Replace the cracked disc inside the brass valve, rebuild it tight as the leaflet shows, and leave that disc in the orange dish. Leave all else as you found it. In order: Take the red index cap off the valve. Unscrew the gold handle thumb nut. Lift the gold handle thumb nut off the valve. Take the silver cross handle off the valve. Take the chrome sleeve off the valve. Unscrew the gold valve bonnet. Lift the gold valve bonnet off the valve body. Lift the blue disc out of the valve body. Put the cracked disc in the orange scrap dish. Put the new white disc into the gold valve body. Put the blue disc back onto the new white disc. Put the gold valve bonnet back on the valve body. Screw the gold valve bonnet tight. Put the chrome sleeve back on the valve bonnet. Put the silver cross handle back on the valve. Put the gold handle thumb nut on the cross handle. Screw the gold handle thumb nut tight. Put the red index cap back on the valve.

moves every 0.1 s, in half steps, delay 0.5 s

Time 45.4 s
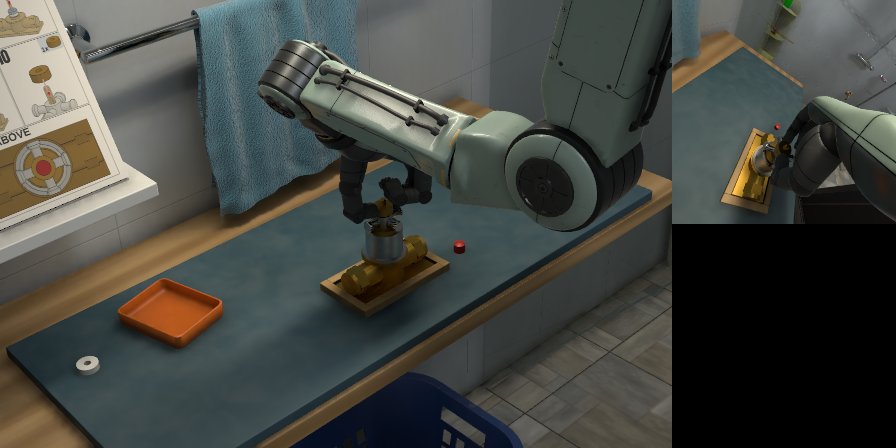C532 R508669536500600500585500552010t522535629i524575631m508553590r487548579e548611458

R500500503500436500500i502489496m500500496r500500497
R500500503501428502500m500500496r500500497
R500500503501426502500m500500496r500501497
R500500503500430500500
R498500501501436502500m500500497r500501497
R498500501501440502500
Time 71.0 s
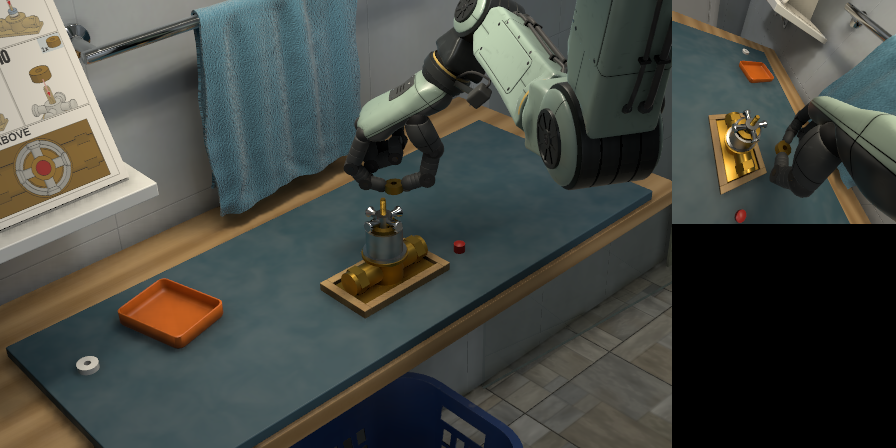C532 R511671555500600499401500517008t524536628i525574631m508554576r487552567e557609471

R508554527503534500500
R504548515503518498500
R501536504503508498500
R500522500
R500510497t500505498i501493496
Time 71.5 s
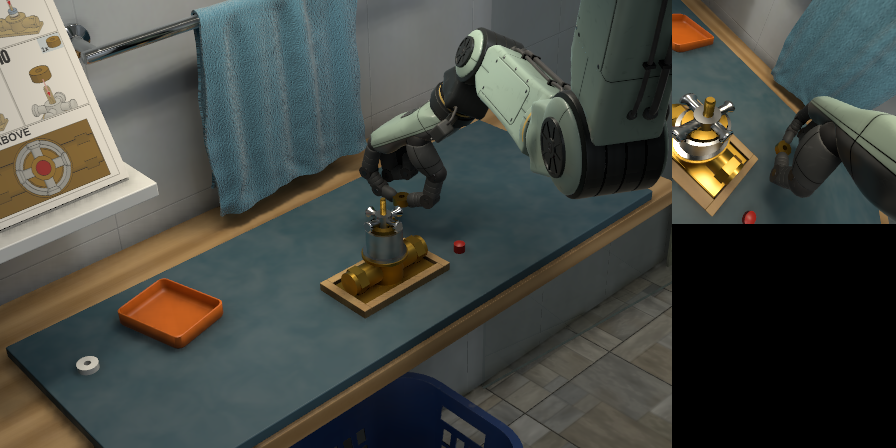C532 R515684566500600499423501564008t524536628i525574631m508554576r487552567e557610468

R499504498t500501500i500499500
R500502500t500499500i500501500
hold
Rt500499499i500501500
Rt500499499i500501500
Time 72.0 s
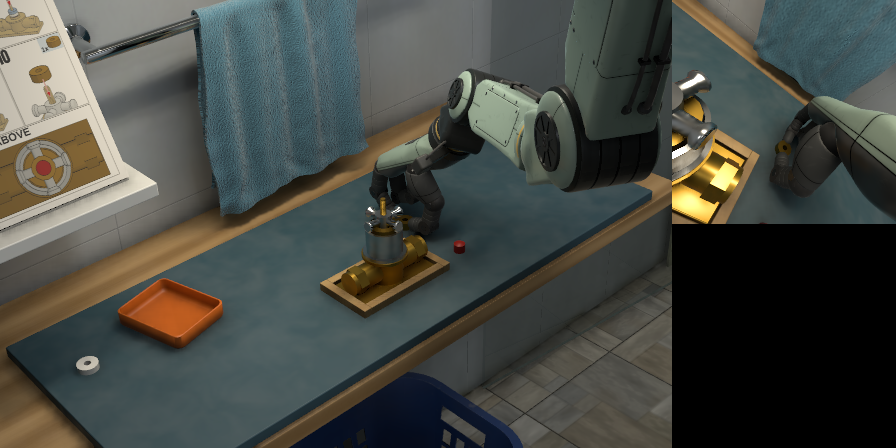C532 R516695570500600500435500576008t524536628i525574631m508554576r487552567e556609470

Rt500495501i499505501
Rt499492500i498511500m500499506r500498505
Ri498511500m500499507r500496508
Rt499499500i498509500m500500507r500497508
R498498501t499500500i498507500m500500507r500499506
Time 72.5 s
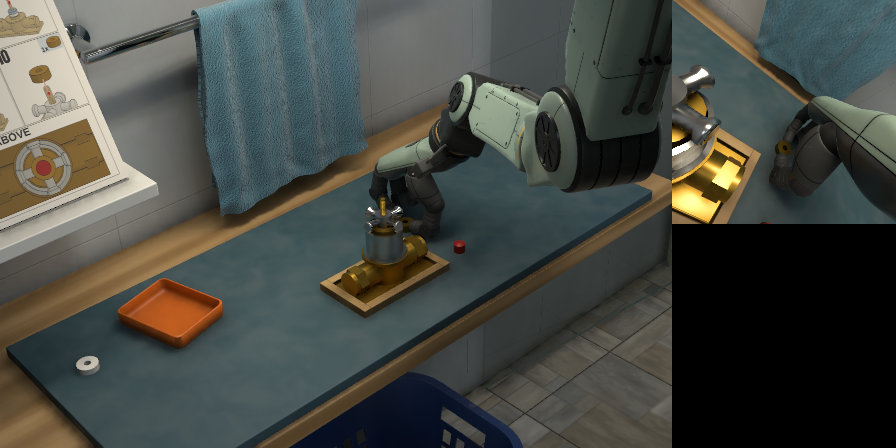C532 R516696569500600500435500576010t524535629i525575631m508554576r487552567e556609470

R500484500t500501500m500500506r500500504
R500466497i499500500r500500503
R498446488500508500500i500496500m500500502
R495434478500516500500
R490430465500524500500
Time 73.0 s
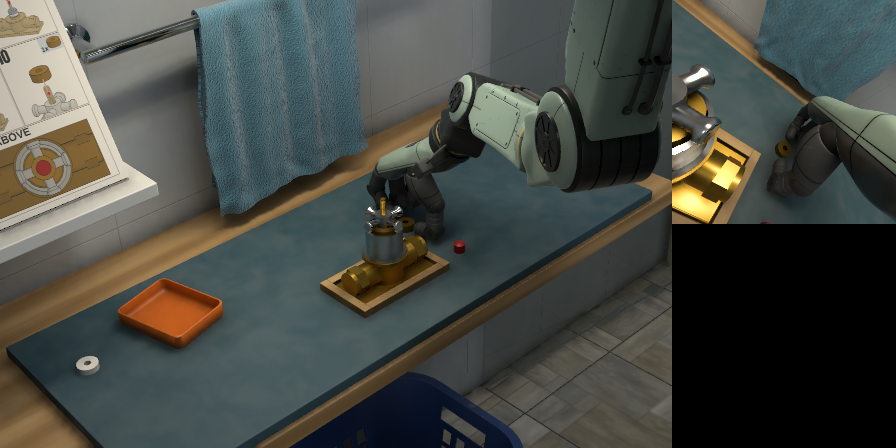C532 R516696569500600500435500576023t523527629i523585630m508553583r487548575e556609470

R486432453497530500500i500499500
R485436446497536500500
R484440444500540500500
R484446441500540500500
R484450438499542498500
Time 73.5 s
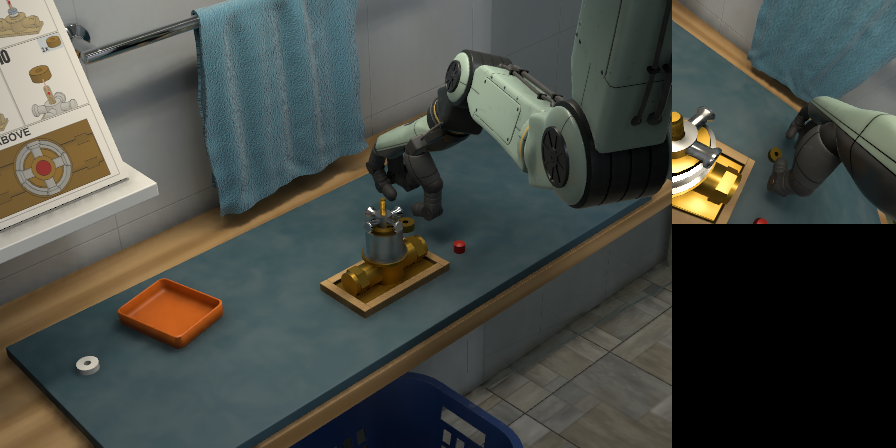C532 R516685567500600500440500580023t523528629i522586630m508553589r487548579e557611463

R483458437497542500500
R482468438498542501500
R486488450500536500500
R490510462499526498500
R493534478497514500500
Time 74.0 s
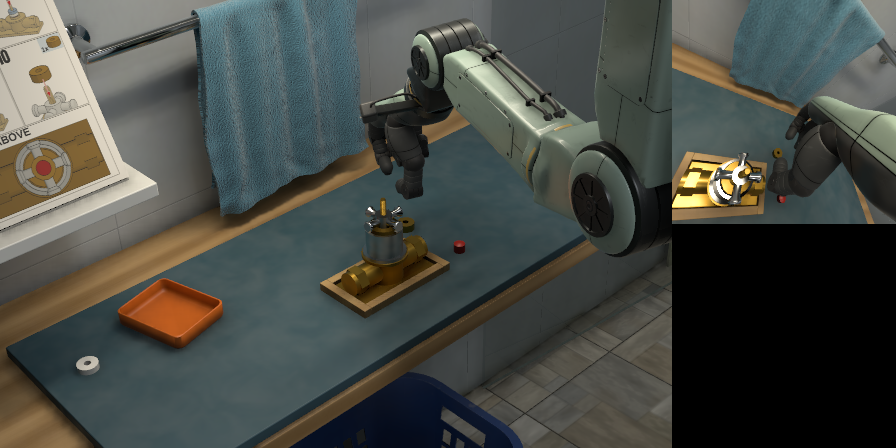C532 R512667552500600500471500596022t523528629i522585630m508553589r487548580e561612447

R497550492t500501500i500499500
R499550498t500504500i501495500
R500542500500500500500t500504500
R500528500t500504500i501495500
R500514500i500496500
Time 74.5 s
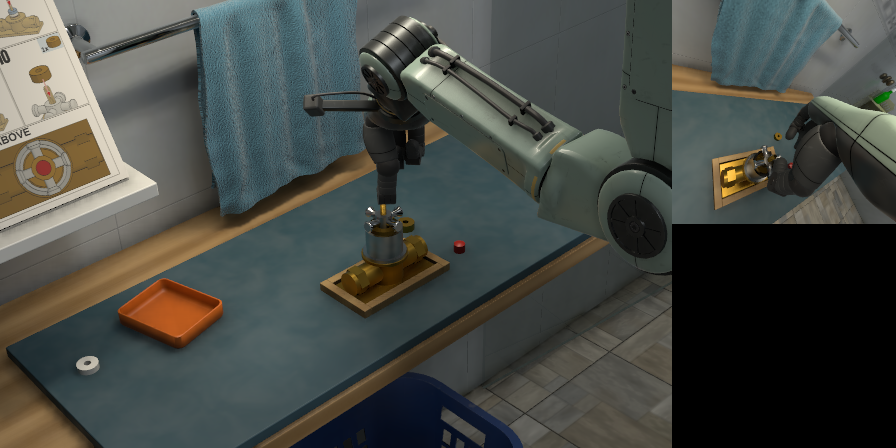C532 R508661538500600501506499600022t523528629i522585630m508553589r487548580e566612441

R500506500i500496500
R500502500t499502500i500496500
Rt499503500i500496500
Rt500504500i501496500
Rt500499500i500496500
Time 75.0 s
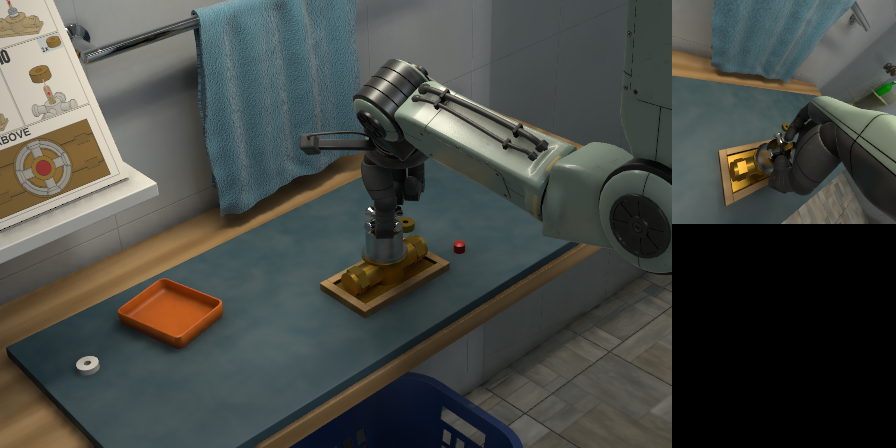C532 R508673537500600500508500600015t523532629i523580630m508553589r487548580e566612441

Rt500501499i500499499
Rt501504498i501497498m500500497r500501497
Rt501507497i501495497m500499496r500500496
Rm500500496
Rt501507498i501493498m500500496r500500497
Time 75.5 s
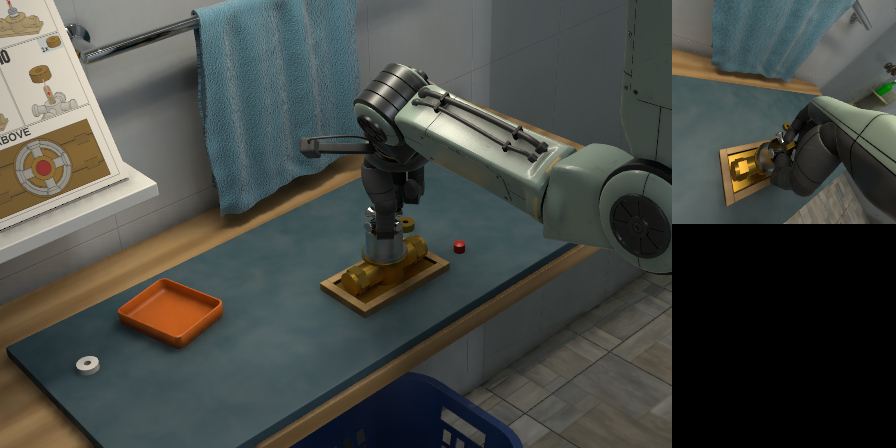C532 R508673537500600500508500600009t522535629i524574630m508553589r487548580e566612441

R500498500m500500496r500500497
R500484500m500500496r500500497
R500466500i501493497m500500496r500501497
R500454500m500500496r500501497
R499448498
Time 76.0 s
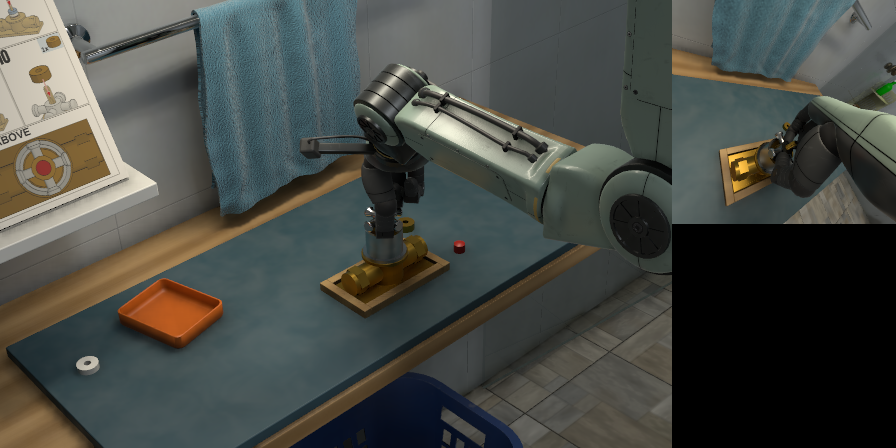C532 R508673537500600500508500600007t522537628i524573630m508552585r487548576e566612441

R495452497500498500500m500501497r500501497
R489460493499492498500
R478482482499480498500
R462504471500468500500m500501499r500501499
R453526463500462500500
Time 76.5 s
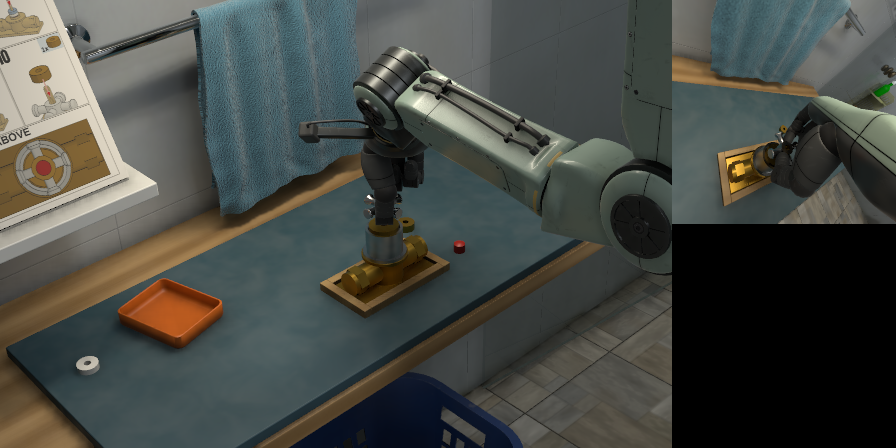C532 R508667537500600500508500600007t522537628i524573630m508552579r487550571e566612441

R449542459498458501500
R448554457498456501500
R448560460500458503500
R452564462500460503500
R453568460500460503500
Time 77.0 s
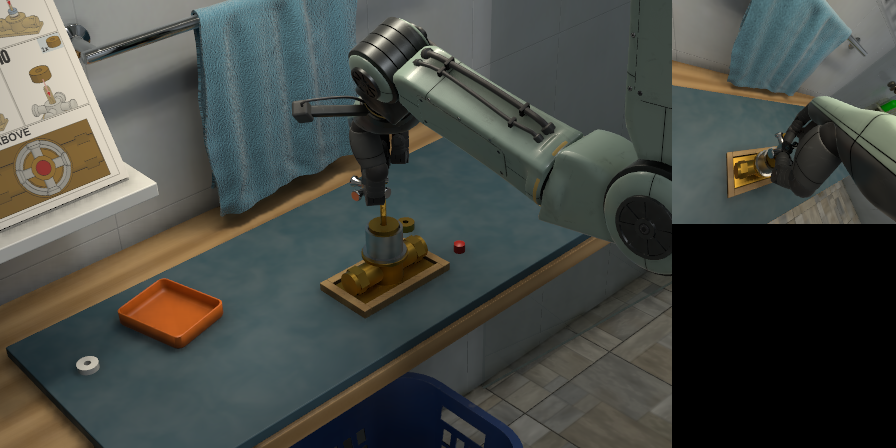C532 R504659534500600500497500600007t522537628i524573630m508554576r487551568e567612440

R457574465500464503500
R462576471500470503500
R476566483500480503500
R490552490
R498532497500498500500
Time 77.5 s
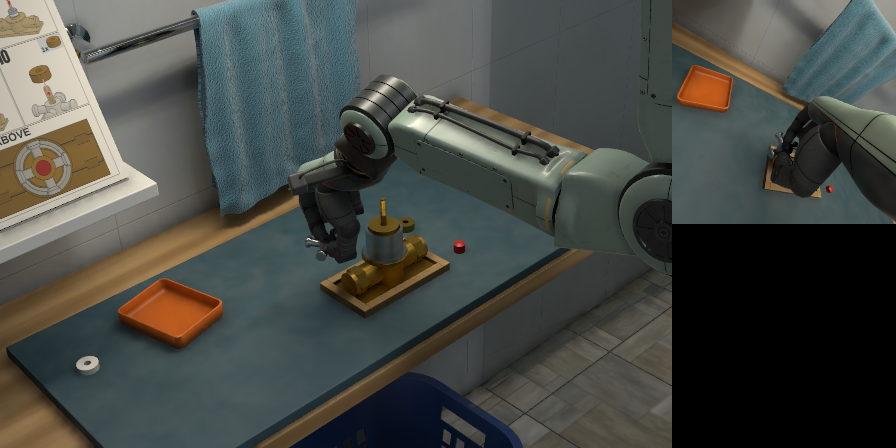C532 R490673523501600500459500591008t523537628i524573630m508554575r487551568e570611440

R502518499t500505498i501495497
R500508500t500502499i500498499
R500504500t500499500i500501500
hold
Rt500499500
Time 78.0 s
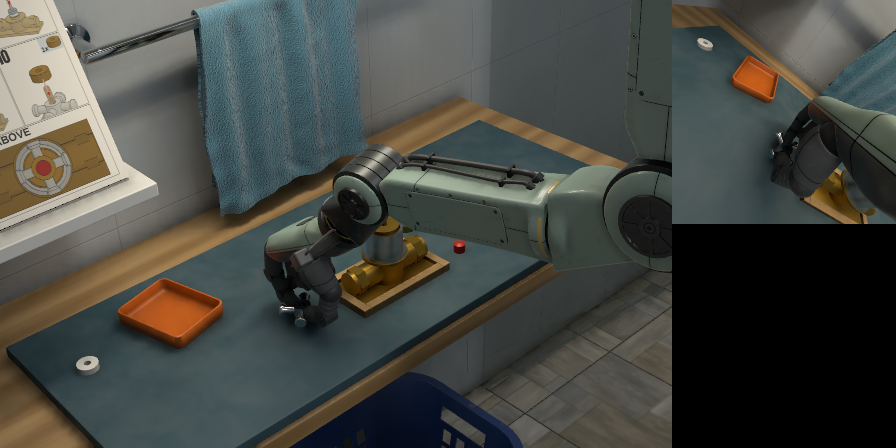C532 R480693515500600500436500577008t523537628i524573630m508554575r487551568e567612442

Rt500499500i500501500
Rt500497500i499502500
Rt500493501i499508500m500499503r500499503
Rt500491500i499511499m500499507r500499506
Rt500495500i499508500m500500507r500499506
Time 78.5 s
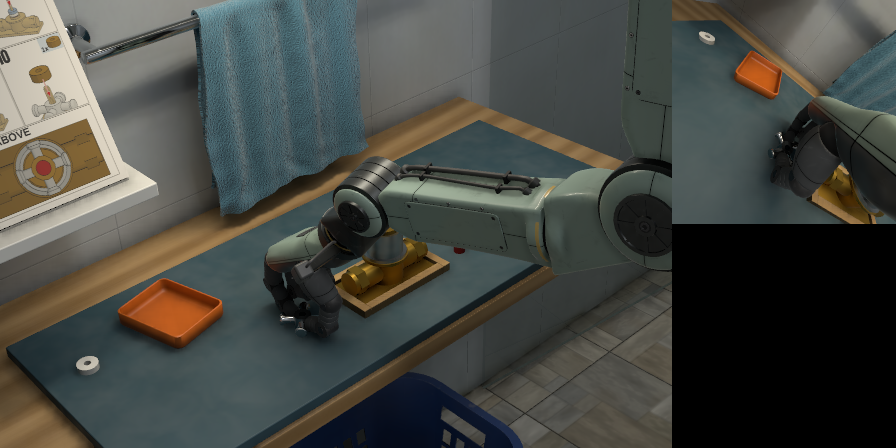C532 R480695515500600500435500576010t522535629i524574631m508554575r487551568e566612443

Rt500499499m500500507r500499507
R500490500t500499500i500502500m499500506r500499506
R500474500t499496501i499506501m499499506r500499504
R502456503t498492506i498508506r500499502
R512438508t497492509i497507509
R526428520t496495508i498504507
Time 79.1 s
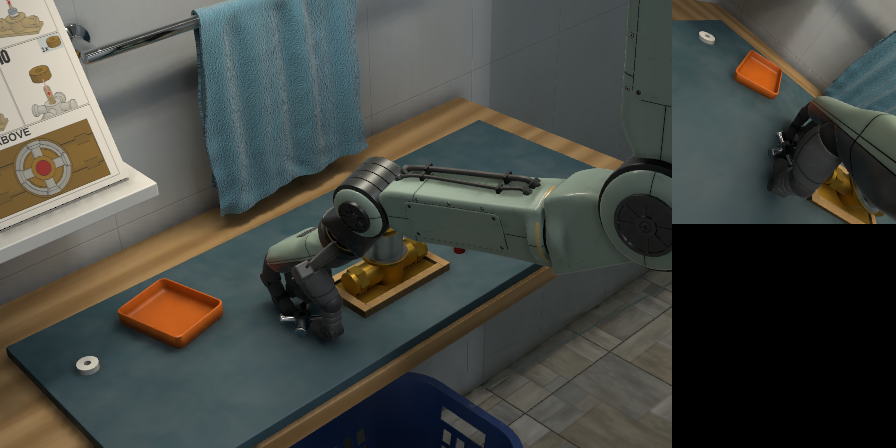C532 R480696515501600500435500576024t522526629i523585630m508553582r487550573e566612443

R543428535t499498504
R553430545
R560436550
R564444551
R566450555
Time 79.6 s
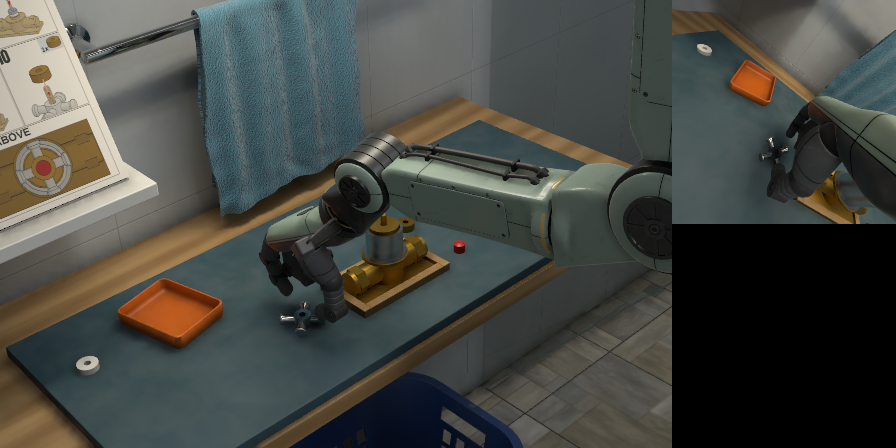C532 R481686516500600500435500576035t520519635i520594637m507552589r487548579e568612441

R561462551
R551478541
R534498530
R517520515
R507542505500500500500
